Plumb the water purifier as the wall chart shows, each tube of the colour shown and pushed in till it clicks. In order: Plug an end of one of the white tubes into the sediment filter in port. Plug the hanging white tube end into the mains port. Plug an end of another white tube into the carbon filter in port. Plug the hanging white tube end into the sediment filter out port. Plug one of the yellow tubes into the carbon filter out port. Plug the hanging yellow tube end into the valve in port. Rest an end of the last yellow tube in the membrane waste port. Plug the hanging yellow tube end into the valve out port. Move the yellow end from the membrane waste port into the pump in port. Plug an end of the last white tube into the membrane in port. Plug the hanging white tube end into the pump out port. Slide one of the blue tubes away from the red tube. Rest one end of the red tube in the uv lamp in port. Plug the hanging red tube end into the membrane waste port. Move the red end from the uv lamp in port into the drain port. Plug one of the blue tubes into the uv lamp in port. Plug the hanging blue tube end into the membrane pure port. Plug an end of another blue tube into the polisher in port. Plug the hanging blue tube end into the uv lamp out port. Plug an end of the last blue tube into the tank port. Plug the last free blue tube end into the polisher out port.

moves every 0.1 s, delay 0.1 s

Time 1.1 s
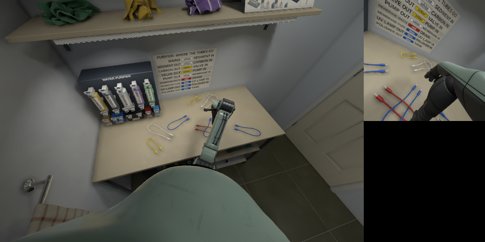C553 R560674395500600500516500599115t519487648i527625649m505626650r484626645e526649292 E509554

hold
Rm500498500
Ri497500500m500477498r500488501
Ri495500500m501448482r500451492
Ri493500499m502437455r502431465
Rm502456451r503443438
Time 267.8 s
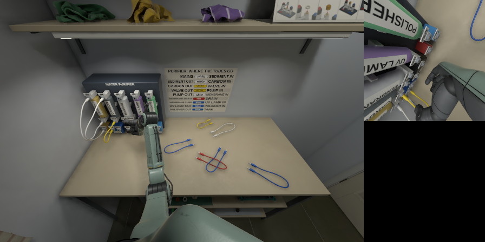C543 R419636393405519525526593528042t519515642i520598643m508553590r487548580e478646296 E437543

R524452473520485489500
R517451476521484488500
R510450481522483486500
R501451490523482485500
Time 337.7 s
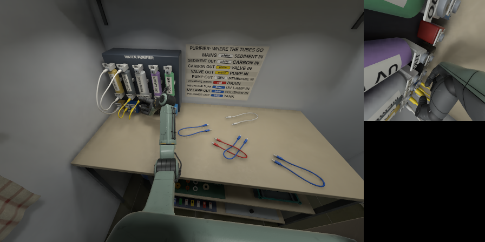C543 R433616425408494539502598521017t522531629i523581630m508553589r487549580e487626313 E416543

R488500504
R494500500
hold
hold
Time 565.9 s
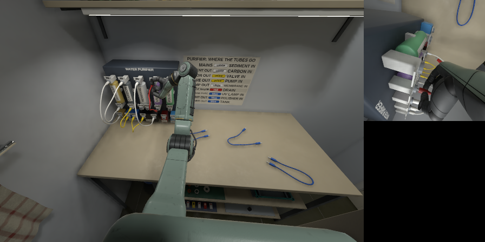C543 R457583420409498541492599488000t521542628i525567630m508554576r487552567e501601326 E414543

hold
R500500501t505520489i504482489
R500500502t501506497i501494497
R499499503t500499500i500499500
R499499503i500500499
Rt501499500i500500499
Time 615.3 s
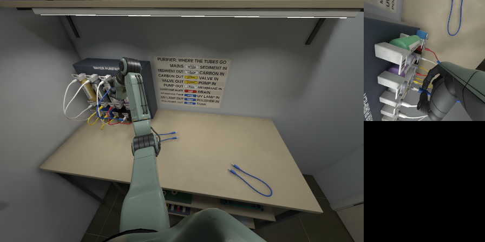C543 R402584415411513544509599489000t523541629i527566631m508554575r486552567e466604328 E446543

Ri500488493
hold
hold
hold
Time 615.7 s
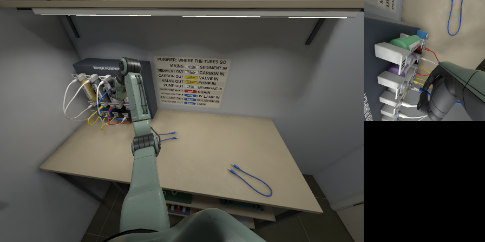C543 R402584415411513544509599489000t523541628i525566631m508554575r486552567e466604328 E446543

hold
hold
hold
hold
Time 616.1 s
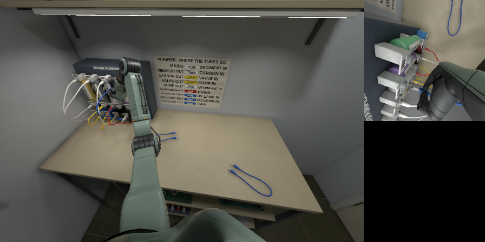C543 R402584415411513544509599489000t523541628i525567631m508554575r486552567e466604328 E446543

hold
hold
hold
hold
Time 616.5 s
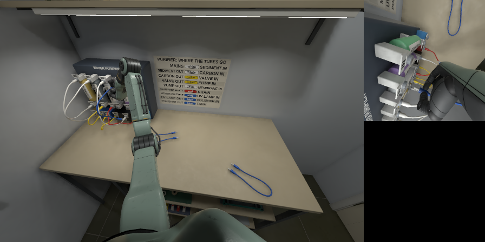C543 R402584415411513544509599489000t523541628i525567631m508554575r486552567e466604328 E446543

hold
hold
R501500506503499499500
R503500511505498498500
R503499513505498498500
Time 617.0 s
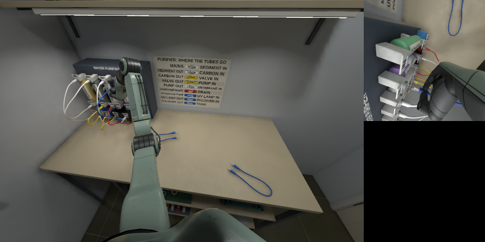C543 R402584416411513544510599491000t523541628i525567631m508554575r486552567e466604329 E446543

R502499511503499499500
R502499508
R501500505
hold
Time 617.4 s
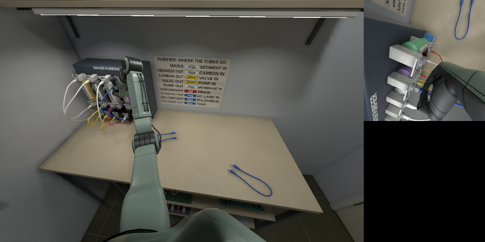C543 R403584420410513543512599496000t523541628i525566631m508554575r486552567e467601330 E446543

hold
Rt503517491i503486492
Rt503520489i503483490
Rt503522487i504481488
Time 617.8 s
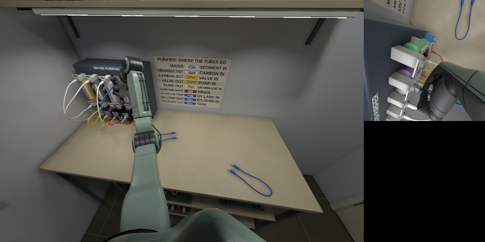C543 R404584421411513543512599496000t523541628i525567631m508554575r486552567e467601330 E446543

Rt504525485i505478486
R500500501t504522487i503481488
Rt505525485i505478486
Rt505527482i506476483
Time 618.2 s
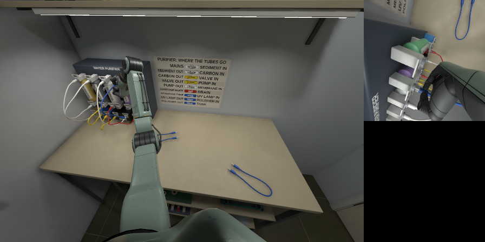C543 R404584421411513543512599496000t523542628i525566631m508554575r486552567e467601330 E446543

Rt505528481i506475482
hold
hold
hold
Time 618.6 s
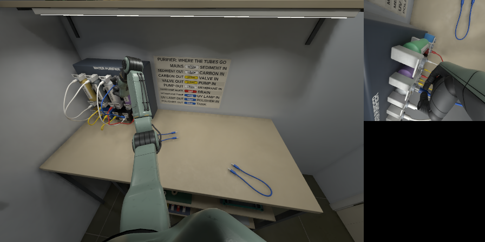C543 R404584421411513543512599496000t523542628i525566631m508554575r486552567e467601330 E446543

hold
hold
hold
hold
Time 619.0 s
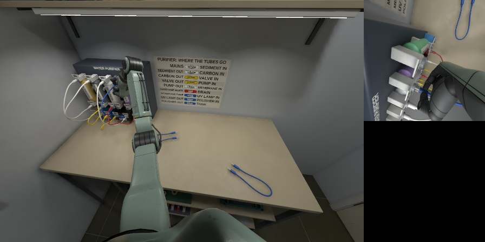C543 R404584421411513543512599496000t523542628i525567631m508554575r486552567e467601330 E446543

R500501500500500500500
R500500500501501500500
R501500500502503500500
R501500501
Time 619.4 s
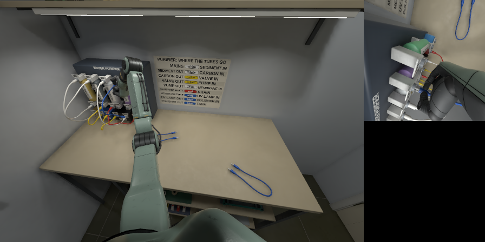C543 R404583421411512544512599497000t523542628i525567631m508554575r486552567e466601330 E446543

R501500504
R502499506
R503499507
R503499510
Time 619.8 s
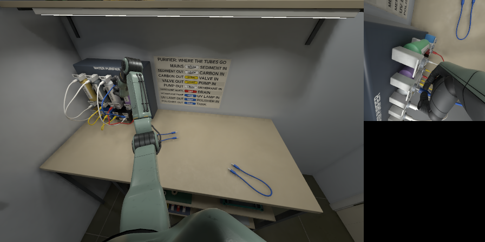C543 R404583422412512545512599497000t523542628i525567631m508554575r486552567e466602330 E446543

R503498513
R503497515
R502497518
R502495517501501500500t505526483i507473480
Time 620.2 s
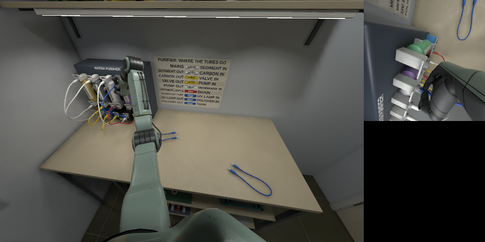C543 R404583426412512545512599497000t521543628i524568631m508554575r486552567e467599332 E446543

R502493516
hold
R501493511
hold
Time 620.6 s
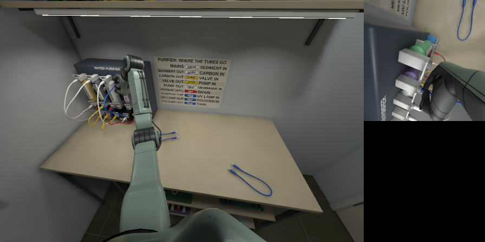C543 R405583427412513546512599496000t519544627i524569631m508554575r486552567e467597332 E446543

R500493511
hold
R501494509
R500496506
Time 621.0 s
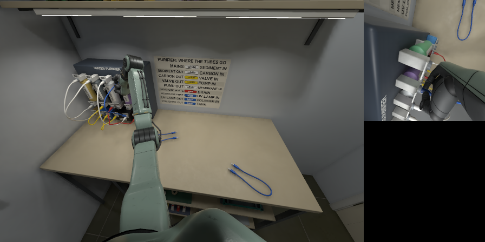C543 R405583427412513546512599496000t519544627i524569631m508554575r486552567e467597332 E446543

R500499502
R500501498
R499502496
R499502497t506525484i506474481
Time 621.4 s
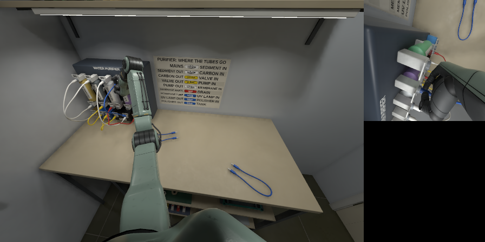C543 R404583425412512546512599497000t520543628i524567631m508554575r486552567e467599330 E446543

R499501497
R498501497t505527482i506474480
hold
hold
hold
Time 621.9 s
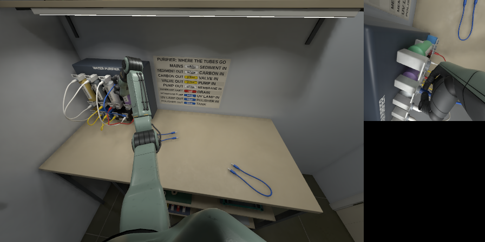C543 R404583424412512546512599498000t521543628i525567631m508554575r486552567e466600330 E446543

hold
R498501497
hold
R499501497
hold
R499499499
hold
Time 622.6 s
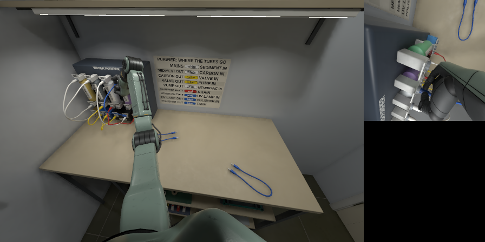C543 R404583425412512546512599498000t521543628i525567631m508554575r486552567e466600330 E446543

hold
hold
R500500500
hold
hold
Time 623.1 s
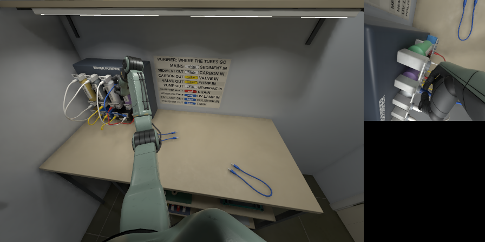C543 R404583425412512546512599497000t521543628i525567631m508554575r486552567e467599330 E446543

hold
Rt504522487i505478485
R499500498t502509495i502491495
R499501497t500499500i501500500
Ri500501500
hold
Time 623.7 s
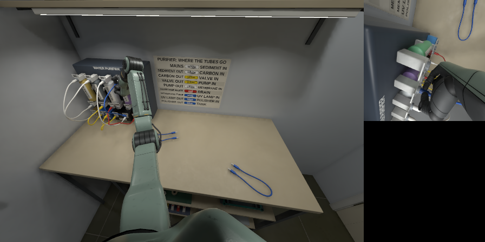C543 R405584425412512546512599498000t521541628i525567632m508554575r486552567e467600330 E446543

Rt500500499i499501499
Rt500498499i500502499
Rt500494499i499508499m500499503r500499503
R499500499t501490502i499510500m500498508r500498507
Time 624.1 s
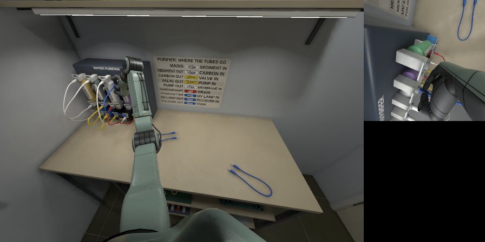C543 R404584424412512546512599498003t521539628i525569631m508554575r486552567e467600330 E446543

Rt501491501i498510500m500498509r500497508
Rt501496501i499505500m500500507r500498507
Rt501501500m499501506r500499505
Rt500502500
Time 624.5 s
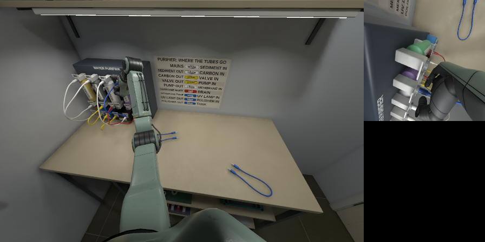C543 R404584424412512546512599498017t522530629i523581631m508552585r486548576e466600330 E446543

Rm500500503
Rr500500501
R504499498
R509500496
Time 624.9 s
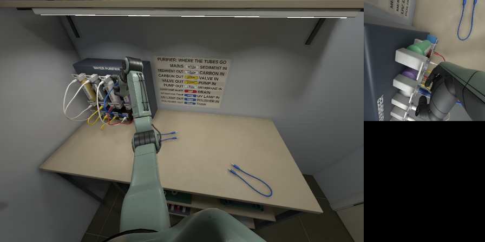C543 R404584424412512546512599498016t522532629i523581631m508552589r486548579e466600330 E446543

R516506488
R521515479
R519528471500500499500
R514539465
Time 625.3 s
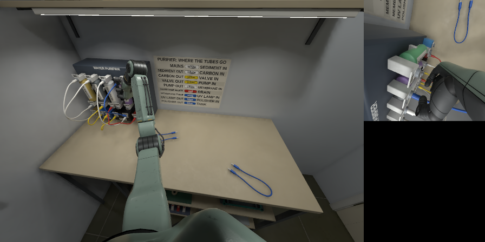C543 R411587419412512546512599498016t522532629i523581631m508552589r486548580e470608328 E446543

R508548464500500499500
R505553467
R503557472
R501559476500499501500
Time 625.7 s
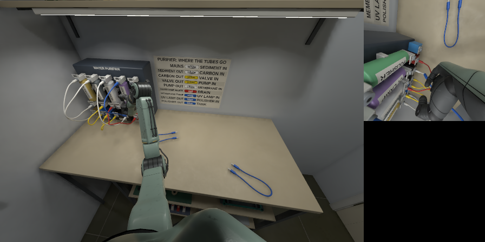C543 R415606404413513547514599498016t522532629i523581631m508552589r486548580e473629315 E446543

R501558480
R501555482
R501543486
R501529491
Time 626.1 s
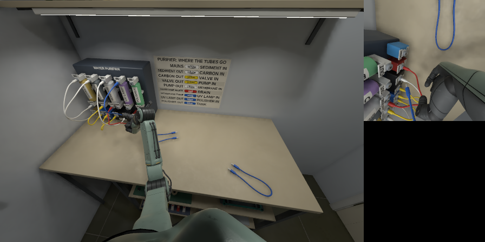C543 R416632395412512546513599498016t522532629i523581631m508552589r486548580e477645298 E446543

R501514496499499501500
hold
R501500500500500500500
hold
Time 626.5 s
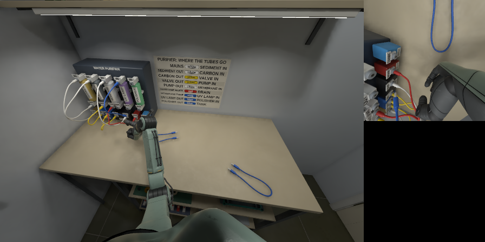C543 R416640392412512546512599498016t522532629i523581631m508552589r486548580e478649293 E446543

hold
hold
hold
hold
R498495503495501500500
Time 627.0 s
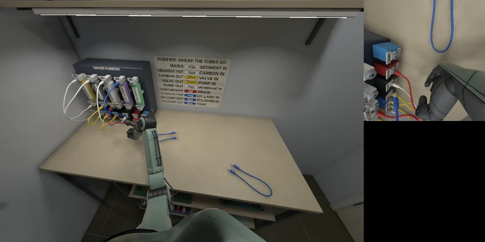C543 R416640392412512546512599498016t522532629i523581631m508552589r486548580e478649293 E446543

R496490508489501501500
R494484513481502502500
R493480517475503503500
R492476518473504503500
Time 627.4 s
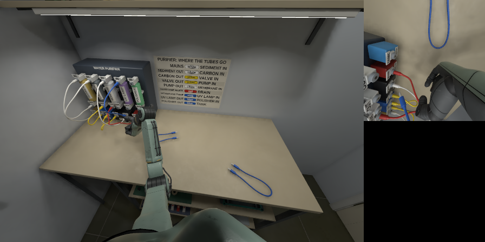C543 R414635396413519545509597476016t522532629i523581631m508552589r486548580e477642302 E446543

R493476517473504503500
R495480513478503502500
R497485508485502501500
R498492504492501501500
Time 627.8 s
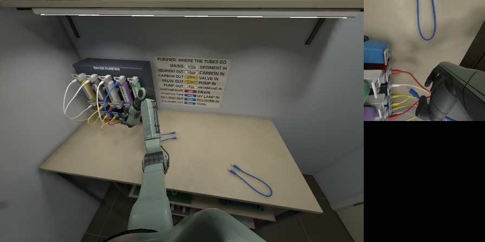C543 R412626403414531540503582443016t522532629i523581631m508552589r486548580e474623319 E446543

R499497501
hold
hold
hold
hold
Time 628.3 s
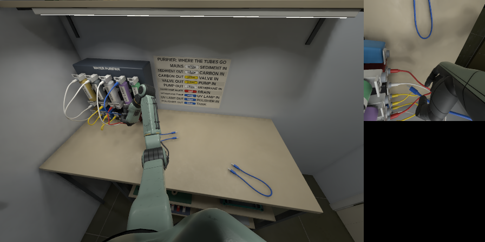C543 R411625403414532539502579439016t522532629i523581631m508552589r486548580e474619322 E446543

hold
R499506505500498501500
R497512511499496502500
R493514513499496502500
R489513512500497502500
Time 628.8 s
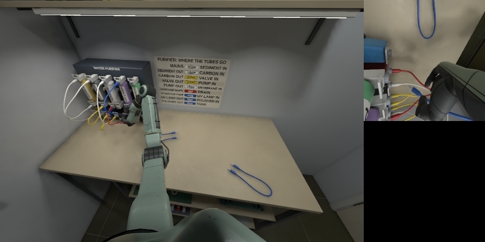C543 R411628406412531536503579439016t522532629i523581631m508552589r486548580e474617324 E446543

R488509507
R490503503
R495500500
hold
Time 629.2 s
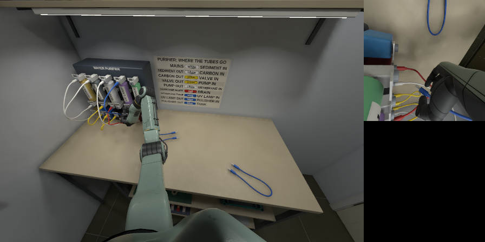C543 R406631409411530534503579439016t522532629i523581631m508552589r486548580e472613326 E446543

R500500500
hold
Rt500501500i500498500
Rt500505500i500495500
hold
